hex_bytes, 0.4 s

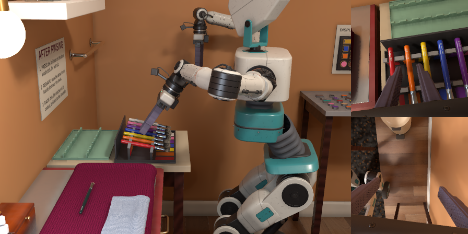R 122 366 2138, 0 100 0, 17 0 99, 128. L -109 479 1460, -56 83 0, 0 0 100, 33. Base. Camera 580, 0 28 96, 100 -1 0

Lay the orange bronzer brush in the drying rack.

80080080080080080000084691840E7FA5D68012B5800800800
